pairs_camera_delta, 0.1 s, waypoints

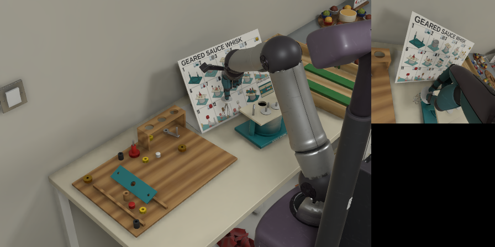R 147 -103 1791, 2 79 62, -1 -62 79, 0, tips 15 37 124, 16 55 126, 6 44 66, -10 41 59, -22 40 54. Base. Camera 1248, -1 -79 -62

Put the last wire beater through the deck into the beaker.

position x=+70 y=-43 z=+27 rotation rx=+0.0 ry=+1.2 rz=+0.9 grip=+1 thumb thumb_x=+1 thumb_y=+7 thumb_z=-2 index index_x=+1 index_y=-7 index_z=-2 middle middle_x=+0 middle_y=+0 middle_z=+0 ring ring_x=+0 ring_y=+0 ring_z=+0 little little_x=+0 little_y=+0 little_z=+0 | base forward=+0 left=+0 turn_left=+0.0
